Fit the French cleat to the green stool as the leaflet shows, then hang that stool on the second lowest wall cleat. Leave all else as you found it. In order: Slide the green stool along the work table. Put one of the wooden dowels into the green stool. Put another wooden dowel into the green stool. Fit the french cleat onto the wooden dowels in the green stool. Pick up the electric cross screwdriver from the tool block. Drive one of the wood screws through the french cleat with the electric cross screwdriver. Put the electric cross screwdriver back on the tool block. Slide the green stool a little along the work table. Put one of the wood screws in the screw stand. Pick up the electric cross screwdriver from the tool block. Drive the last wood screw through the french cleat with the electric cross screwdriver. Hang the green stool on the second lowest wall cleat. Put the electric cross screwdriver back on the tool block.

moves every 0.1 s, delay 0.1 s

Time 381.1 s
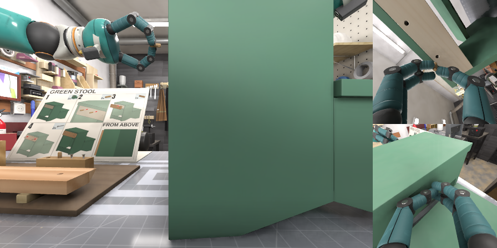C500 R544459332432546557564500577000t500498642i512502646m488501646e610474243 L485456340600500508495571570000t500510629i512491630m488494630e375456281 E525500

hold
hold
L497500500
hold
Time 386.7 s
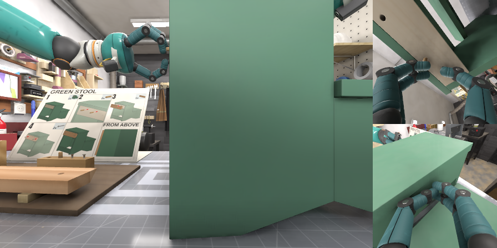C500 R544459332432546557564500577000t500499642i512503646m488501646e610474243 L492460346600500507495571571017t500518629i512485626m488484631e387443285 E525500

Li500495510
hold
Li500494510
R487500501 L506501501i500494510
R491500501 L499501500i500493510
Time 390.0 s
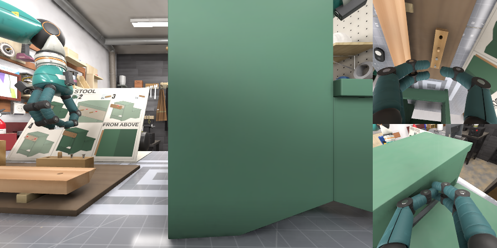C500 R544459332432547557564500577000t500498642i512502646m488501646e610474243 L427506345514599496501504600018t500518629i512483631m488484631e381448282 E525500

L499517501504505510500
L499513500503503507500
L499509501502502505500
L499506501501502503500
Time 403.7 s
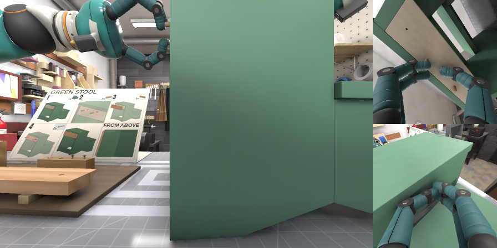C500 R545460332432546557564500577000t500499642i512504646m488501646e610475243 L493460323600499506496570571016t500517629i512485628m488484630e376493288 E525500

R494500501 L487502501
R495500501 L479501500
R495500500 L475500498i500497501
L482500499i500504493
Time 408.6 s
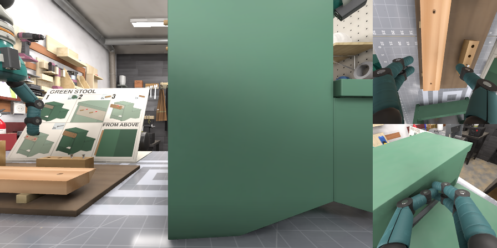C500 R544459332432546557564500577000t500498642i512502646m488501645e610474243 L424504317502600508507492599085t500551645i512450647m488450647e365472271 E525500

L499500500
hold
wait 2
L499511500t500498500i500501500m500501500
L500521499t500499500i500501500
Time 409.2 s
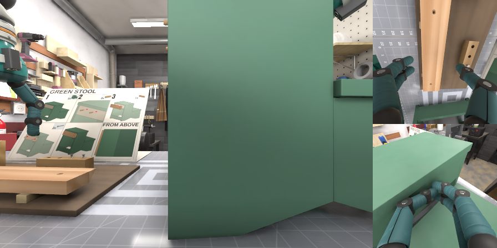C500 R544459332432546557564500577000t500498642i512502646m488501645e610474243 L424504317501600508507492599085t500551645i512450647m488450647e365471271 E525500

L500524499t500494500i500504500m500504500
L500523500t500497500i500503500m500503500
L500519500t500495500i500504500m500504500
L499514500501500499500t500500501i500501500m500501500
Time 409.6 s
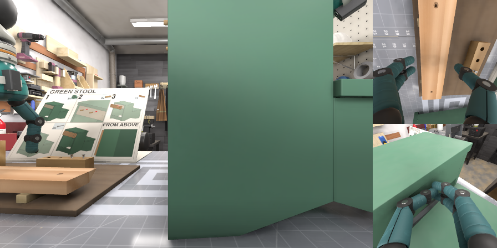C500 R544459332432546557564500577000t500498642i512502646m488501645e610474243 L425515317501600508507492599078t500547645i512453647m488453647e364475269 E525500

L499512500t500498500i500504500m500504500
L499511499t500501500i500499500m500499500
L499506500i500499500m500499500
L499502500
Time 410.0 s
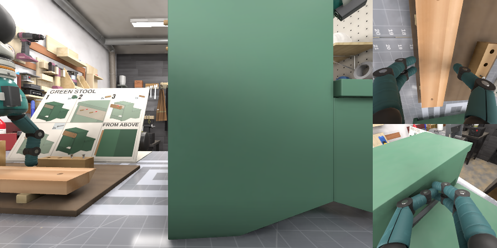C500 R544459332432546557564500577000t500498642i512502646m488501645e610474243 L425520317501600509507491599075t500546646i512455647m488455647e364476268 E525500

hold
Lt500496500i500504500m500504500
Li500505500m500505500
Lt500495500i500505500m500505500
Lt500495500i500505500m500505500
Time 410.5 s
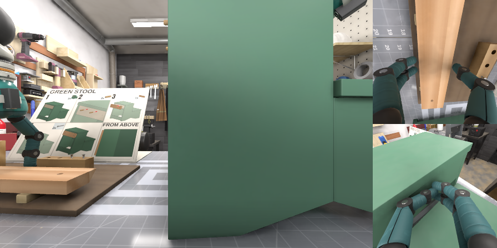C500 R544459332432546557564500577000t500498642i512502646m488501645e610474243 L425520317501600509507491599070t500544645i512457647m488457647e363476268 E525500

Lt500495500i500505500m500505500
Lt500495500i500505500m500505500
Lt500501500i500505500m500505500
Lt500497500i500502500m500502500
Lt500490498i500507499m500507499
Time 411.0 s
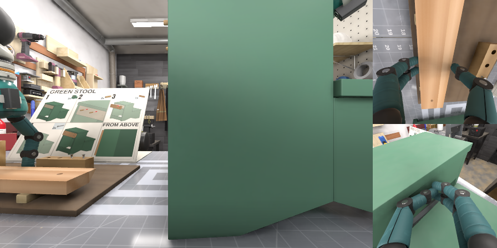C500 R544459332432546557564500577000t500498642i512502646m488501645e610474243 L425520317501600509507491599062t500541646i512462647m488462647e363476268 E525500

Lt500482497i500511498m500511498
Lt500480496i500513498m500513498
Li500514498m500514498
Lm500515498
Lt500481497
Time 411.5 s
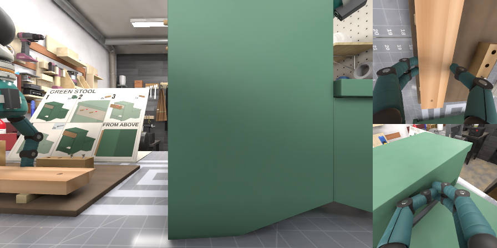C500 R544459332432546557564500577000t500498642i512502646m488501645e610474243 L425520317501600509507491599059t500539645i512463646m488463646e363476268 E525500

hold
L499499500
L499492500
L499484500
L499480501
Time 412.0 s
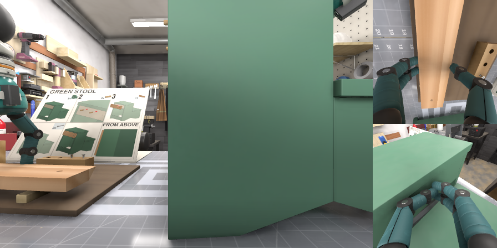C500 R544459332432546557564500577000t500498642i512502646m488501645e610474243 L425517317501600509507491599059t500539645i512463647m488463647e364476269 E525500

L499480501499499500500
L498482500497495496500
L499485500494490491500
L500487500492488489500
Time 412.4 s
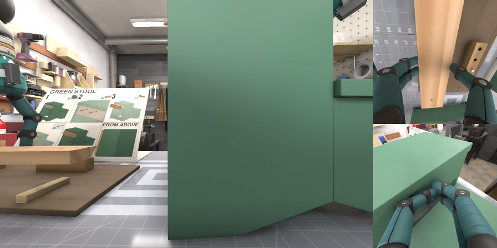C500 R544459332432546557564500577000t500498642i512502646m488501645e610474243 L425509317505600506502494600059t500539645i512463647m488463647e364475270 E525500

L501489501492488490500
L501491500493488490500
L502493499493488489500
L504494499493488489500
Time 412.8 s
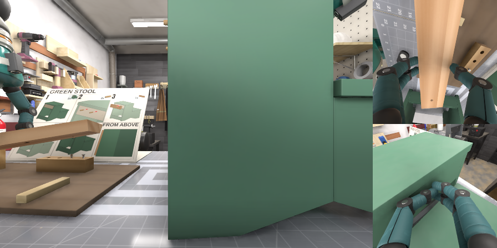C500 R544459332432546557564500577000t500498642i512502646m488501645e610474243 L426505316523597496480508598059t500539645i512463647m488463647e364477269 E525500

L505495500492488489500
L505497500492488488500e498504495
L506498499492489488500
L507498499492489489500
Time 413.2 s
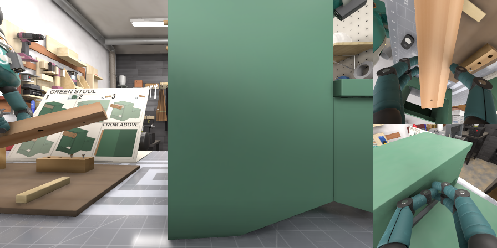C500 R544459332432546557564500577000t500498642i512502646m488501645e610474243 L430503316541591491466525591059t500539645i512463647m488463647e363480267 E525500

L508498499492489489500
L508499500492489488500
L509499501492489488500
L510498501492490488500
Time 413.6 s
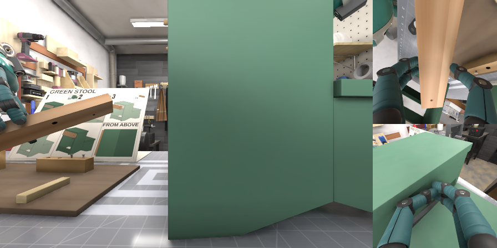C500 R544460332432546557564500577000t500498642i512502646m488501645e610474243 L434502316556582489458540581059t500539645i512463647m488463647e362483265 E525500

L511497501491490488500
L512496502490490488500
L513495503490490488500
L514494504491491489500
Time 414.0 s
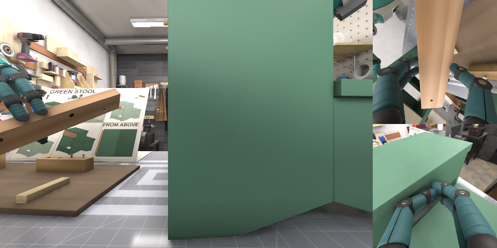C500 R544460332432546557564500577000t500498642i512502646m488501645e610474243 L440501317571569488455558567059t500539645i512463647m488463647e362487264 E525500

L515492505490491488500
L516491506490491488500
L517489506490491489500
L519487507490492489500
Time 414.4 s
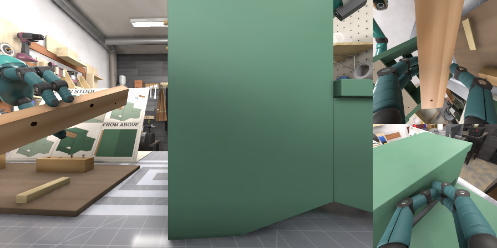C500 R544459332432546557564500577000t500498642i512502646m488501645e610474243 L448497319583554489458575551059t500539645i512463647m488463647e362489264 E525500

L521486508489492488500
L522485508489492488500
L523484508489492488500
L523483508489491489500
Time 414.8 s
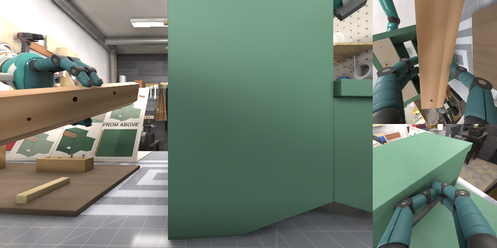C500 R544459332432546557564500577000t500498642i512502646m488501645e610474243 L458490323592537493467589532059t500539645i512463647m488463647e363489266 E525500

L523482508489491489500
L523482506489492489500
L522483505489492489500
L518485503490493490500
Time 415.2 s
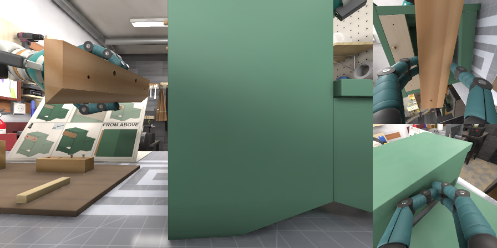C500 R544460332432547557564500577000t500498642i512502646m488501645e610474243 L469482326598521500479597512059t500539646i512463647m488463647e364488270 E525500

L512488502492495492500
L508492501495496495500
L506494501497497496500
L503496500498498497500
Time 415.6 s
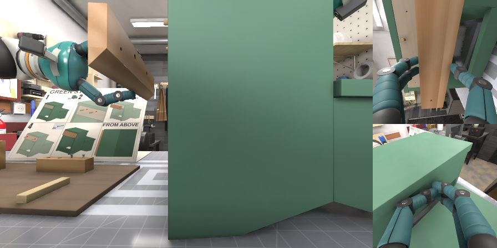C500 R544460332432546557564500577000t500498642i512502646m488501645e610474243 L476477327599511507489599500059t500539646i512463647m488463647e365487272 E525500

L501497500
L499499500499499499500
L499500500
hold
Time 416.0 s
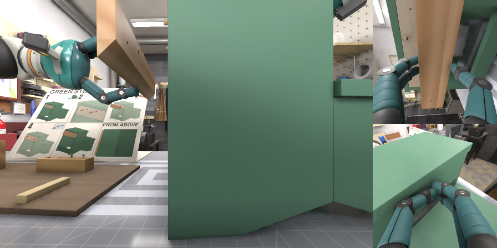C500 R544459332432546557564500577000t500498642i512502646m488501645e610474243 L476476327599509508491600498059t500539646i512463647m488463647e365487271 E525500

hold
hold
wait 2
L503490500
L508481501500500501500
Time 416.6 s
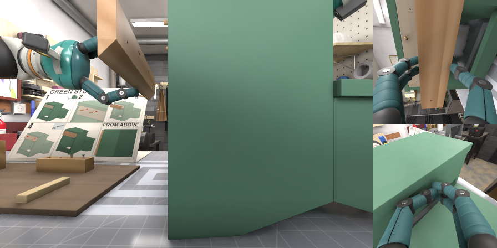C500 R544459332432546557564500577000t500498642i512502646m488501645e610474243 L476476327599509508491600498059t500539646i512463647m488463647e365487271 E525500

L510477501
L509478501501499500500
L508481500
L508486501500500500500
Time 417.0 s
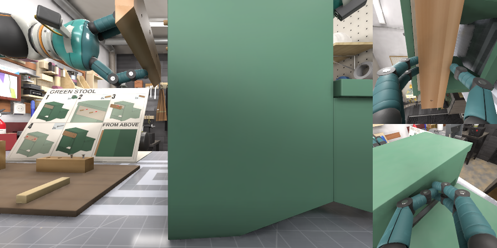C500 R544460332432546557564500577000t500498642i512502646m488501645e610474243 L482465328599510509490599499059t500539646i512463647m488463647e367478276 E525500

L508492501
L506497501
hold
L500500500
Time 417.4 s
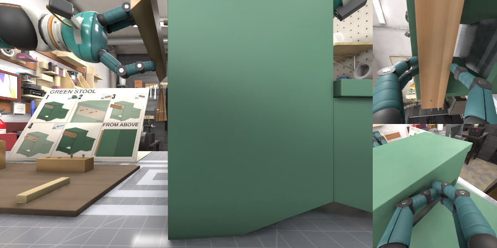C500 R544460332432546557564500577000t500498642i512502646m488501645e610474243 L485463328599511508489599499059t500539646i512463647m488463647e369474278 E525500

hold
hold
hold
hold
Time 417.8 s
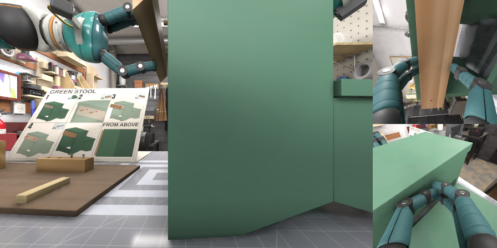C500 R544459332432546557564500577000t500498642i512502646m488501645e610474243 L485463328599511508489599499059t500539646i512463647m488463647e369474278 E525500

hold
L500499500
L502499500
L502499500
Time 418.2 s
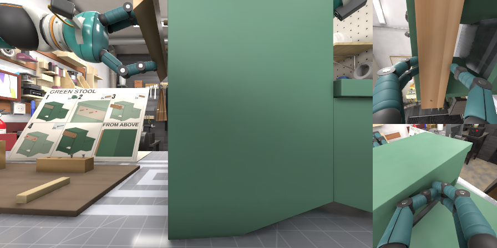C500 R544460332432546557564500577000t500498642i512502646m488501645e610474243 L485463328599511508489599499059t500539646i512463647m488463647e369473278 E525500

L502499500
R494500500 L501499500
R493500500 L501499500
L502500500
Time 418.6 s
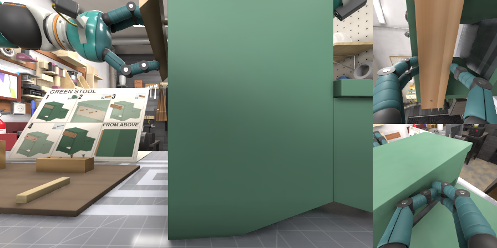C500 R544460332432546557564500577000t500498642i512502646m488501645e610474243 L487463328599511509489599499059t500539646i512463647m488463647e369472279 E525500

R492500500 L502500500
R491500500 L503500500
L503500500
L503500500
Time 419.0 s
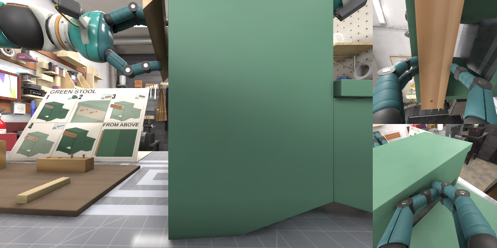C500 R544460332432546557564500577000t500498642i512503646m488501646e610474243 L487463328599510509490599499059t500539646i512463646m488463646e370472279 E525500

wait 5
R491500500
hold
hold
L499500500500500501500t500490498i500507499m500507499
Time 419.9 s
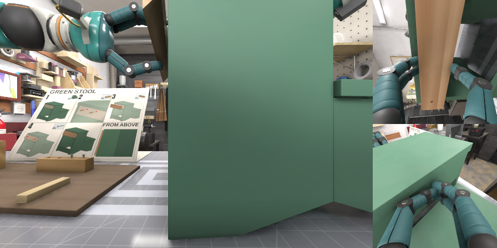C500 R544460332432546557564500577000t500498642i512503646m488501646e610474243 L488463328599510509490600499059t500539646i512463646m488463646e370472279 E525500

L497500499t500501500i500500501m500500501
Lt500501500i500499500m500499500
L497501500t500502500i500497500m500497500
R491500500 L492501500t500503500i500496500m500496500
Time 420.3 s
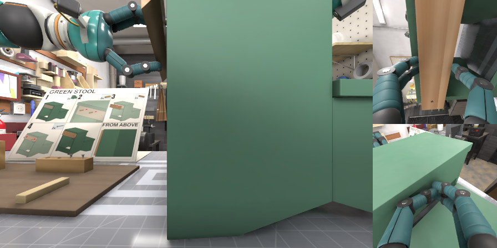C500 R544460332432546557564500577000t500498642i512503646m488501646e610474243 L487463328599511509489599499063t500542646i512461647m488461647e369472279 E525500

L487501500t500507500i500492500m500492500
L485501500t500506500
L487503499500500499500t500503500
L492509500501500496500
